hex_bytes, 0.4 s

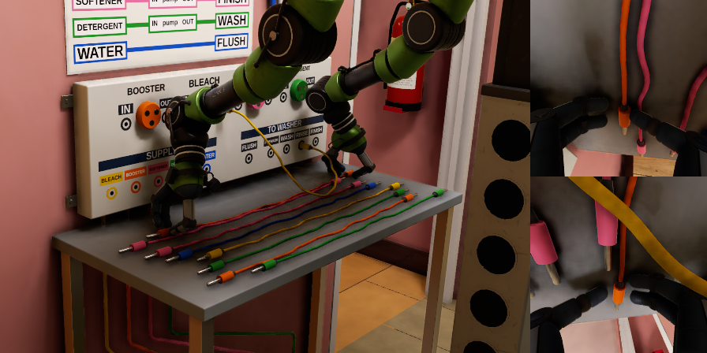R 234 526 1785, 7 93 35, -86 -12 50, 25, tips 0 -22 128, 12 21 130, -12 21 131. L -177 525 1342, -33 94 -9, 55 12 -83, 25, tips 0 22 128, 12 -21 131, -12 -21 131. Base. Camera 530, 1 29 96, 100 -4 0

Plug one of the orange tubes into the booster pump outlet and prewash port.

80E8037FF800800800C7E8007EF8158008008008008008007F77ED7DB800800800CB180080D80D800800800800800800800800800
